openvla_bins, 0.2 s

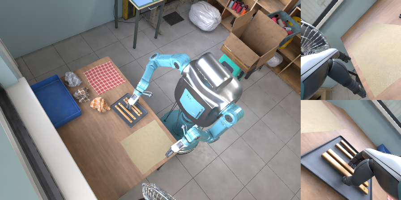R -139 49 1664, -13 48 87, -70 58 -42, 37, tips 16 20 124, 21 73 125, 4 72 125. L 159 346 1465, -14 48 87, 78 -49 39, 96, tips 15 12 123, 21 -106 124, 4 -106 125. Base. Camera 1505, 13 -48 -87

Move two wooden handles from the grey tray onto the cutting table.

128 128 128 128 128 128 80 128 129 128 128 126 128 128 126 128 128 128 128 128 128 128 255 128 128 128 128 128 128 128 128 128 128 128 128
